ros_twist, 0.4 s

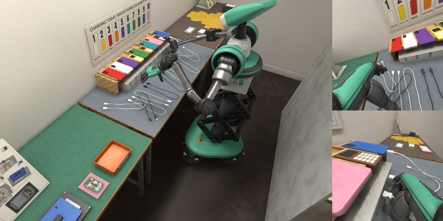R 635 -176 32, 52 -3 -85, -2 -100 2, 4, tips 16 33 106, 18 60 108, 7 45 63, -10 43 55, -22 42 50. L 434 428 204, 7 -16 -98, -91 -42 0, 96, tips 15 12 123, 21 -106 124, 4 -106 125, -13 -107 122, -28 -104 102. Base. Camera -85 1346 1014, 28 -64 -72, -88 -46 6

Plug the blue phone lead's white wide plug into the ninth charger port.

right_twist: {linear: {x: -0.015, y: -0.002, z: -0.002}, angular: {x: 0.00, y: 0.00, z: 0.00}}
right_gripper: {position: 0.006}
right_thumb: {thumb_x: -0.013, thumb_y: -0.047, thumb_z: 0.025}
right_index: {index_x: -0.010, index_y: 0.049, index_z: 0.028}
right_middle: {middle_x: 0.000, middle_y: 0.000, middle_z: 0.000}
right_ring: {ring_x: 0.000, ring_y: 0.000, ring_z: 0.000}
right_little: {little_x: 0.000, little_y: 0.000, little_z: 0.000}
left_twist: {linear: {x: 0.000, y: 0.000, z: 0.000}, angular: {x: 0.00, y: 0.00, z: 0.00}}
left_gripper: {position: 0.096}
left_thumb: {thumb_x: 0.000, thumb_y: 0.000, thumb_z: 0.000}
left_index: {index_x: 0.000, index_y: 0.000, index_z: 0.000}
left_middle: {middle_x: 0.000, middle_y: 0.000, middle_z: 0.000}
left_ring: {ring_x: 0.000, ring_y: 0.000, ring_z: 0.000}
left_little: {little_x: 0.000, little_y: 0.000, little_z: 0.000}
cmd_vel: {linear: {x: 0.000, y: 0.000}, angular: {z: 0.000}}
